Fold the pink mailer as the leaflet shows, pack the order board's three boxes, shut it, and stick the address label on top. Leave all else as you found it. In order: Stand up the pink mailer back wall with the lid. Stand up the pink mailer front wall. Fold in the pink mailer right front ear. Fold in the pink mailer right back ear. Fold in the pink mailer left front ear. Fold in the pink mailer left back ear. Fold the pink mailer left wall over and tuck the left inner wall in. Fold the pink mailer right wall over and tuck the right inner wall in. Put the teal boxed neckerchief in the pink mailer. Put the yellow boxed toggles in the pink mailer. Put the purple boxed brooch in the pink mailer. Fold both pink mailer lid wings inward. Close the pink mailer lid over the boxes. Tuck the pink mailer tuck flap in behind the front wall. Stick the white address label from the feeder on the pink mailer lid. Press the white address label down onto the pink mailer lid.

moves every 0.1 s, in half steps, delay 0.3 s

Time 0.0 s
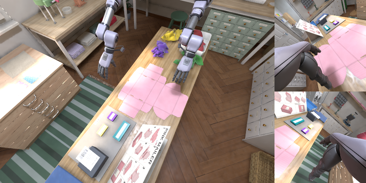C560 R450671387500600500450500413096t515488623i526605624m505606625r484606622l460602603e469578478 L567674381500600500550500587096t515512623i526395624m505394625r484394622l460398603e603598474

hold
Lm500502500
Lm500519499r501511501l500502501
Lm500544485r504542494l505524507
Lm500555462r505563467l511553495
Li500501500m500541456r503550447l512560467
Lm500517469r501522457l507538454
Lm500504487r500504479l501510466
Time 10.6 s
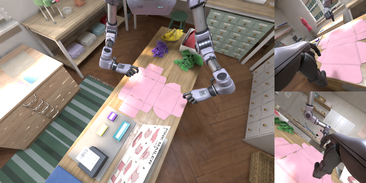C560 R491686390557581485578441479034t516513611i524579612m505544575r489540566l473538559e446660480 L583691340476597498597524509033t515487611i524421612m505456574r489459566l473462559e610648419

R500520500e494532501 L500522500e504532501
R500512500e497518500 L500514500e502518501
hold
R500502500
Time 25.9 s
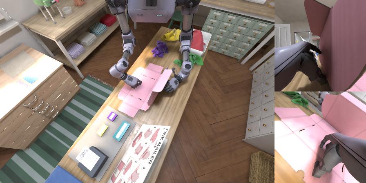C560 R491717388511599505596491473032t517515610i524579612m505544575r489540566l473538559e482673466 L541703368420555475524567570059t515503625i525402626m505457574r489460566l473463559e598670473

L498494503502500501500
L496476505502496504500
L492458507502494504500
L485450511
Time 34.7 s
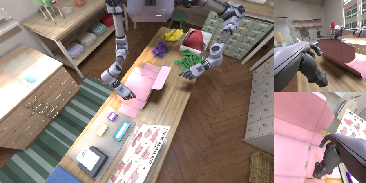C560 R483703356524597501572483432034t515513611i524580612m505544575r489540566l473538559e467673448 L576678384440579509563540566033t515487611i524421613m505456575r489460566l473462559e655618459

B469448556
B467444559
B467442561
B466441562
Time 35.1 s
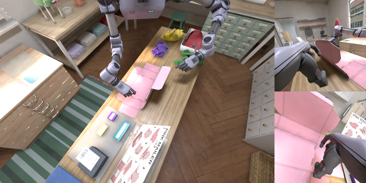C560 R482703363524597504579483442034t515513611i524580612m505544575r489540566l473538559e455673452 L571678402439579502555541573033t515487611i524421613m505456575r489460566l473462559e640618486

B466441563
B467444560
B469448557
B472452552
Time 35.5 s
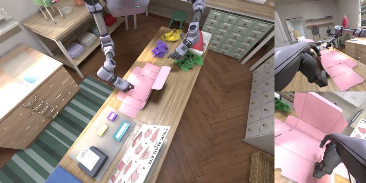C560 R477703374523597509590483459034t515513611i524580612m505544575r489540566l473538559e430673457 L556678431440579489538541583033t515487611i524421613m505456575r489460566l473462559e602617532

B476459544
B479466537
B484474529
B489483519
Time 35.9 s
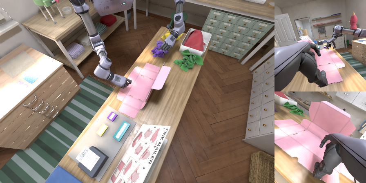C560 R472704382521597512595483473034t515513611i524580612m505544575r489540566l473538559e417673456 L542678450442579480526541588033t515487611i524421613m505456575r489460566l473462559e578617553

B495492509
hold
hold
hold
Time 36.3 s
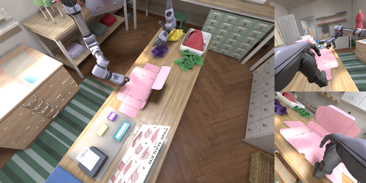C560 R468704386520597514597483482034t515513611i524580612m505544575r489540566l473538559e407673455 L532678460444579475518541590033t515487611i524421613m505456575r489460566l473462559e559618566

hold
hold
hold
hold
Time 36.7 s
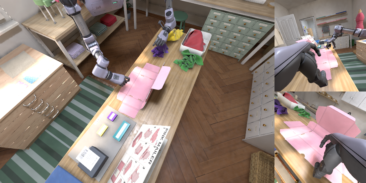C560 R469703386520597514597483482034t515513611i524580612m505544575r489540566l473538559e407673455 L532678460445579475518541590033t515487611i524421613m505456575r489460566l473462559e558618566

hold
R499500502500500497500 L492512474496502495500
R499500504499500492500 L487526446493502490500
R494502505499502492500 L479534427489502487500
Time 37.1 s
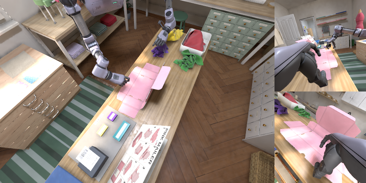C560 R469703386520597514597483482034t515513611i524580612m505544575r489540566l473538559e406673455 L532678460445579475518541590033t515487611i524421613m505456575r489460566l473462559e558618566

R496502505497502490500 L478536422489502485500
R501502506498500489500 L480536419490502483500
R498502506498500489500 L480536419490502483500
R498502506498502489500 L479538417489504485500
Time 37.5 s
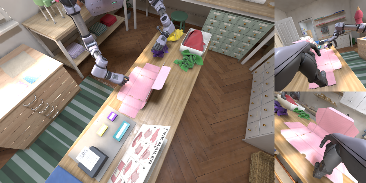C560 R469704387525596513596478481034t515513611i524580612m505544575r489540566l473538559e404673456 L529684448450582471522544587033t515487611i524421613m505456575r489460566l473462559e543643562

R500502507498502489500 L480538419489504485500
R500502507498500489500 L480538419490502483500
R498502506498500489500 L479538420490502483500
R498502506498500489500 L474528417491502486500
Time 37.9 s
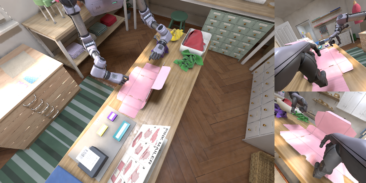C560 R469704388532594511593470481034t515513611i524580612m505544575r489540566l473538559e400674458 L525692431458584466530548583033t515487611i524421613m505456575r489460566l473462559e521667541

R499502509498502489500 L469508413
R499508504498502489500 L464494410
R503520500498500486500 L463492408
R505528496498500486500 L462492406
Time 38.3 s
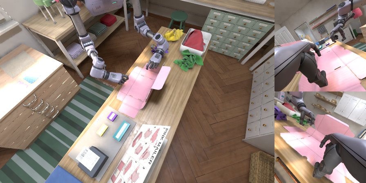C560 R469704390540591509591462481034t515513611i524580612m505544575r489540566l473538559e396674460 L520699412466586461536550579033t515487611i524421613m505456575r489460566l473462559e506673519

R505528496498500486500 L463490408
R506528499498500489500 L489494423
R504526498 L532502442
R506516499 L577502472
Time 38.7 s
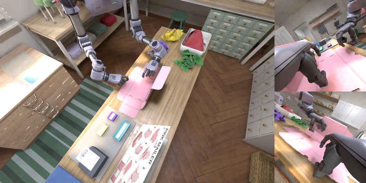C560 R470708390549587508587453482034t515513611i524580612m505544575r489540566l473538559e392675461 L512697392466586461536550579033t515487611i524421613m505456575r489460566l473462559e496671498

L601492497
R502502501 L596496504
L573514491
L543522485
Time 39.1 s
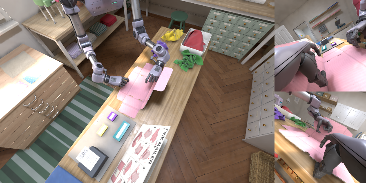C560 R471713389552585507585450482034t515513611i524580612m505544575r489540566l473538559e391674460 L524697382467586461536550579034t515487611i524421613m505456575r489460566l473462559e507665486

L520512490
hold
hold
hold
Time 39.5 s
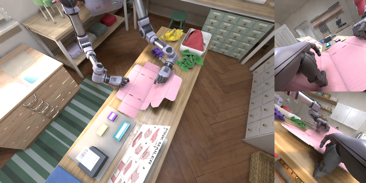C560 R471713389552585507585450482034t515513611i524580612m505544575r489540566l473538559e391674460 L535699380466586461536550579034t515487611i524421613m505456575r489460566l473462559e516661483

R514500491497502500500
R526500482492504501500
R533500479492504501500
R529500481493504502500 L496498502
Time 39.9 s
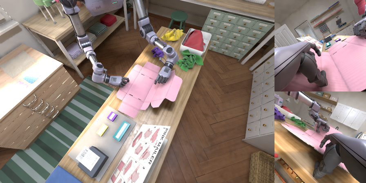C560 R471713389552585507585450482034t515513611i524580612m505544575r489540566l473538559e391674460 L535699380467586461536550579034t515487611i524421613m505456575r489460566l473462559e517661483

R518500489 L476486512
L453474523
L441486519499498502500
L442506508496496502500
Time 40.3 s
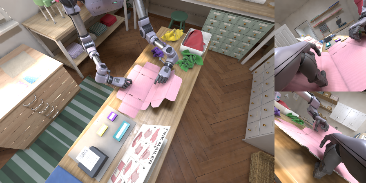C560 R477713385551586501585450482034t515513611i524580612m505544575r489540566l473538559e398674459 L534699380467586461536550579034t515487611i524421613m505456575r489460566l473462559e517661483

R500500497498500499500 L447514501496494502500
L447516501496494502500
L444516502496494502500
R499500502 L447522501496494502500
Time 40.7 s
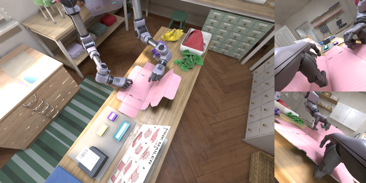C560 R478713385551586500585450482034t515513611i524580612m505544575r489540566l473538559e399674459 L522697384467585459534552579034t515487611i524421613m505456575r489460566l473462559e506667488

L463548503
R502498501 L481574506
R503486500499500492500 L495576504
R504474498496500485500 L502558501
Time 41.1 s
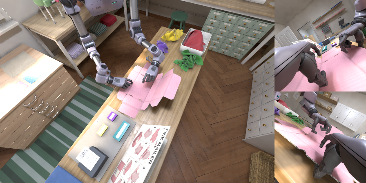C560 R477713384551586500585450482034t515513611i524580612m505544575r489540566l473538559e399674458 L511702384468583455530554579034t515487611i524421613m505456575r489460566l473462559e495669491

R504464495493498482500 L500536500
R509458494492498484500 L495532504
R515458493491496486500t501502498 Lt495502500
R521462491491496491500t501503498 Lt494503500
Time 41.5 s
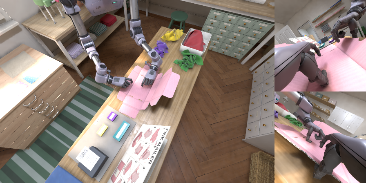C560 R478710384557582498581444484035t515512612i524580612m505544575r489540566l473538559e397674459 L511713384469584456530553579032t519486611i524421613m505456575r489460566l473462559e495669491

R528468488492494497500 Lt493504500
R534474488493492500500t500504498 Lt493504500
R536484482496486499500 Lt493504500
R538492478500480500500 Lt494505500
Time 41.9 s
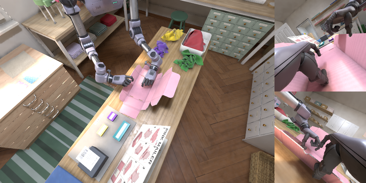C560 R482702382564577495576436490035t516511612i524580612m505544575r489540566l473538559e396674457 L511713384470585458530551581031t518484611i524421613m505456575r489460566l473462559e494669491

R536500474501482498500t499503498 L494528505t494506500
R534506473500484497500t498503499 Lt494507500
R531512478500492493500 Lt494507499
R530518480501496488500t497501500
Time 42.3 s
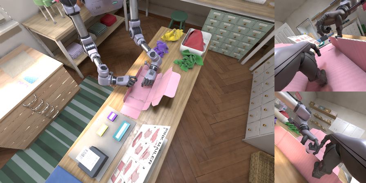C560 R490699378565576500576435500033t517514610i524580612m505544575r489540566l473538559e403672449 L510713384470585458530551581031t516484611i524421613m505456575r489460566l473462559e494669491

R526524484500496490500 Lt495507499
R523526489499492494500t496500501
R519528494500490497500
R516528495500490500500t496499502 Lt495507499
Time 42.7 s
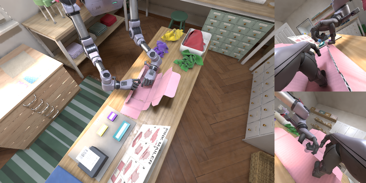C560 R497701374570572504572430504032t517515609i524580612m505544575r489540566l473538559e408668438 L510713384470585458529551581032t515485611i524421613m505456575r489460566l473462559e494669491

R516528499500490500500
R516524502500490500500t493495504
R509520504t493493504 Lt498507500
Rt495491504
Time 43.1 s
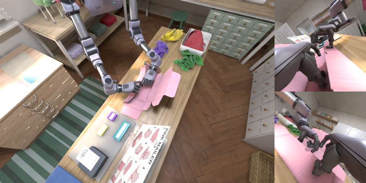C560 R499705372570571509571430508028t519519608i524579612m505544575r489540566l473538559e412664431 L510713383470586458530551581033t514486611i524421613m505456575r489460566l473462559e494669490

Rt495488504 Lt500507500
Rt495486504 Lt501507499i500498499
R503514510501496498500t495484504 Lt501508499
R506500502500486500500t495483504i500501501 Lt502509500
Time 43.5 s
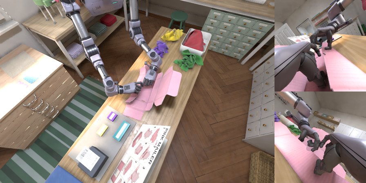C560 R501706371569571510570430511025t515521609i524579612m505544575r489540566l473538559e414662427 L511713383470585457530551581032t512486611i524422613m505456575r489460566l473462559e494669490

R506482495500476503500t495483503 Lt502510500
R490474500498480506500t495484502 Lt503511500
R467476515497488508500 Li500500501
R452488535497492510500 Li500501501
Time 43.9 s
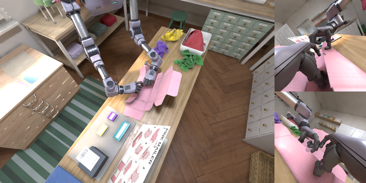C560 R501704371568572515570430515032t516514612i524579612m505544575r489540566l473538559e415661425 L511713383470585457530551580032t513485610i524420612m505456575r489460566l473462559e494669490

R449498542498490513500t499501499i500500499 Lt501509499
R451510543498488513500t501504499
R449512542498486513500t502506499 L489524515494500505500t502509499
R448478537t503507499 L490484510494490505500
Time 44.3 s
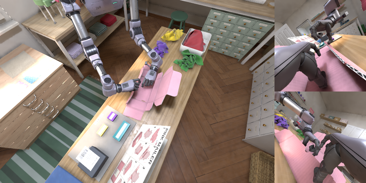C560 R495699374562576518573435523045t511502613i524580613m505544575r489540566l473538559e413662426 L511713383470585457531551580035t514488611i524420613m505456575r489460566l473462559e495669490

R452440529t503507499 L493438510494480505500
R457450525504508501500 L504398525492482504500t501500500
R467474521507518500500 L516394546t500493501
R471492526510524500500t501501500 L516424559t499492501
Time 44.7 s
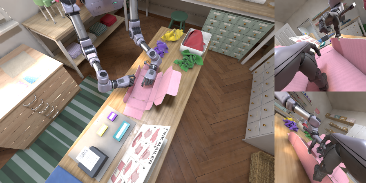C560 R485696381555581521575441529038t514509612i524580612m505544575r489540566l473538559e407666432 L510710384472585455527552581042t516495610i524421613m505456575r489460566l473462559e493670491

R470496528513524499500 L511448560t499494500
R468496526510524500500t500501500 L505460554
R468494526510524500500 L506462549500502500500
R470494528510524500500 L504480542504508498500
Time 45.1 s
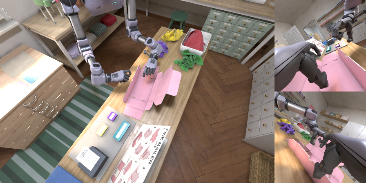C560 R477690387557580518579440515034t515513611i524580612m505544575r489540566l473538559e396671441 L513691393474583451521554581036t516489611i524421613m505456575r489460566l473462559e486672500

R470494525510524500500 L496496532508514493500
R470494525510524500500 L493502527507516490500
R470494525508524499500 L493504527507518490500
R470494528508524499500 L494504528509518491500
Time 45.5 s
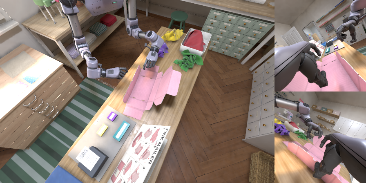C560 R470688392560579513580440496034t515513611i524580612m505544575r489540566l473538559e385673453 L513684404473584454525553581034t515487611i524421613m505456575r489460566l473462559e488674508

R472494524509522501500 L494502528510518490500
R482496514504514501500 L493502527508516489500
L491504526507516490500
L493504527509518491500
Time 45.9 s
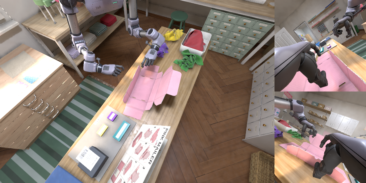C560 R464686397562578507577441478034t515513611i524580612m505544575r489540566l473538559e376673465 L512685410474589462539546580034t515487611i524421613m505456575r489460566l473462559e490674509

L494502525509518491500
L494502525509516491500
L493504527509516491500
L492504529508518489500
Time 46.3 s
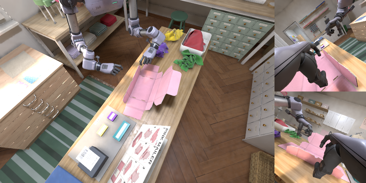C560 R462686398562578506576441474034t515513611i524580612m505544575r489540566l473538559e374673470 L510686416476593471552537577034t515487611i524421613m505456575r489460566l473462559e491674509

L493502527508518489500
R500500500 L491502526509516491500
L493504527509516491500
L493504527509518491500
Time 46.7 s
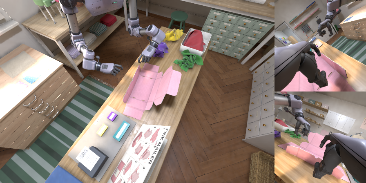C560 R462686398562578506576441474034t515513611i524580612m505544575r489540566l473538559e374673469 L509686423481596479564529571034t515487611i524421613m505456575r489460566l473462559e491674508

L491502526509516491500
L494500515505510494500
hold
hold
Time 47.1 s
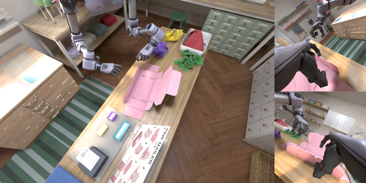C560 R462686398562578506576441474034t515513611i524580612m505544575r489540566l473538559e374673469 L507687429485598487574520564034t515487611i524421613m505456575r489460566l473462559e489674507

hold
hold
hold
B501495505
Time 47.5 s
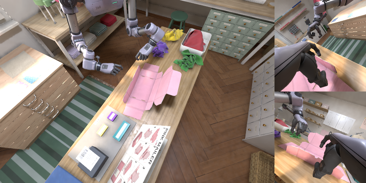C560 R462686398562578506576441474034t515513611i524580612m505544575r489540566l473538559e374673470 L507687430487598489576517562034t515487611i524421613m505456575r489460566l473462559e487673506

B502487513
B504477522
L497502498 B505468531
B507459540
B508452547
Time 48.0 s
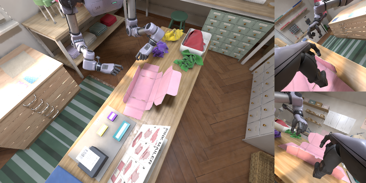C560 R463686398562578507577441475034t515513611i524580612m505544575r489540566l473538559e373673467 L507687430487598489575517563034t515487611i524421613m505456575r489460566l473462559e486673505

B510445554
B511440559
B513435564
B513434565
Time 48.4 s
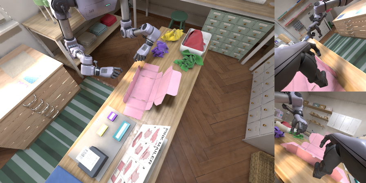C560 R461686391561578514579441484034t515513611i524580612m505544575r489540566l473538559e364673449 L501687428488598487568518572034t515487611i524421613m505456575r489460566l473462559e472673500

B514432567
B513433566
B513435565
B512438562
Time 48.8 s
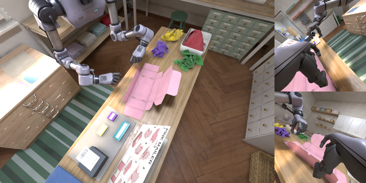C560 R461686378557578525581441499034t515513611i524580612m505544575r489540566l473538559e355673418 L493687422491598485553518583034t515487611i524421613m505456575r489460566l473462559e451673488

B511442558
B510447552
B509453547
B507460540
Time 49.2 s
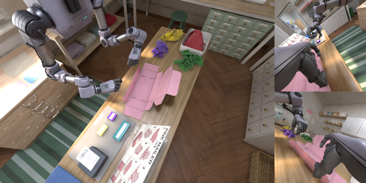C560 R463686365551578536579441515034t515513611i524580612m505544575r489540566l473538559e352673383 L487687415494598483536518592034t515487611i524421613m505456575r489460566l473462559e432673471

B505469531
B503478521
B502487512
hold
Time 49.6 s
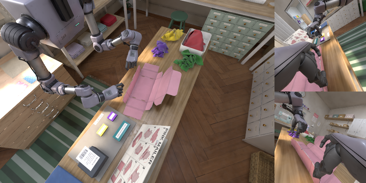C560 R467686356546578542576441527034t515513611i524580612m505544575r489540566l473538559e354673359 L483687409496598483522518596034t515487611i524421613m505456575r489460566l473462559e421673457

hold
hold
hold
hold
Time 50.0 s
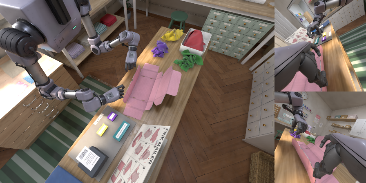C560 R468686354544578544575441530034t515513611i524580612m505544575r489540566l473538559e355673351 L482687407497598483518518597034t515487611i524421613m505456575r489460566l473462559e418673452

hold
hold
R492508511496510492500 L528502488
R483514523492522484500 L558506475
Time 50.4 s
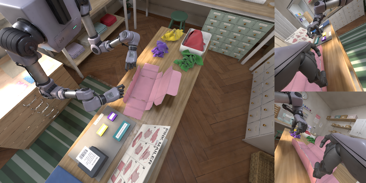C560 R468686354544578544575441530034t515513611i524580612m505544575r489540566l473538559e355673351 L482687407497598483518518597034t515487611i524421613m505456575r489460566l473462559e418673452

R480518527490526483500 L569506474
R482516524490524483500 L567506472
R488510513493516490500 L567506470500498500500
L567506470
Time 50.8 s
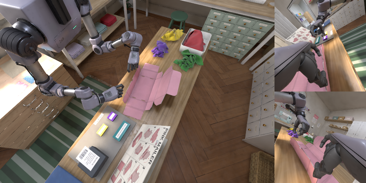C560 R467687356551577539574438526034t515513611i524580612m505544575r489540566l473538559e350672360 L488688404497598483518518597034t515487611i524421613m505456575r489460566l473462559e424672451

L568506471
L563508472
L539530484
L514552495
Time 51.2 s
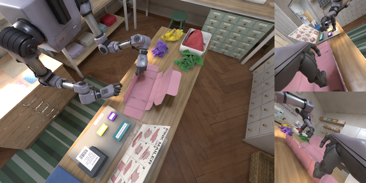C560 R465689359561574528572433520034t515513611i524580612m505544575r489540566l473538559e345670373 L504690398496598483518518597034t515487611i524421613m505456575r489460566l473462559e440667446

L497564500
L497568500
L500578500
L502584501
